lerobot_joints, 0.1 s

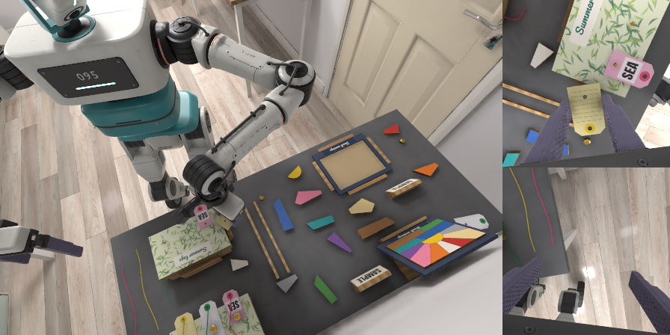R joints 90 34 -81 88 -90 100 -126, 509 -171 978, 0 0 -100, 0 -100 0, 128. L joints 83 56 -83 106 86 -93 7, 451 274 918, 1 0 -100, -67 -74 -1, 46. Torso joints 359. Base. Camera 676 377 1598, -48 -3 -88, 11 99 -9
{"right_j1.pos": 90.0, "right_j2.pos": 33.9, "right_j3.pos": -80.5, "right_j4.pos": 87.8, "right_j5.pos": -90.4, "right_j6.pos": 99.5, "right_j7.pos": -126.2, "right_grip.pos": 100, "left_j1.pos": 83.2, "left_j2.pos": 56.1, "left_j3.pos": -82.5, "left_j4.pos": 105.6, "left_j5.pos": 86.4, "left_j6.pos": -92.7, "left_j7.pos": 6.9, "left_grip.pos": 36, "t1.pos": 358.9, "forward.pos": 0.0, "left.pos": 0.0, "turn_left.pos": 0.0}

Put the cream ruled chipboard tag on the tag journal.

{"right_j1.pos": 90.0, "right_j2.pos": 34.0, "right_j3.pos": -80.5, "right_j4.pos": 87.8, "right_j5.pos": -90.4, "right_j6.pos": 99.5, "right_j7.pos": -126.1, "right_grip.pos": 100, "left_j1.pos": 83.2, "left_j2.pos": 49.5, "left_j3.pos": -81.7, "left_j4.pos": 103.8, "left_j5.pos": 86.5, "left_j6.pos": -94.4, "left_j7.pos": 31.6, "left_grip.pos": 34, "t1.pos": 359.0, "forward.pos": 0.0, "left.pos": 0.0, "turn_left.pos": 0.0}
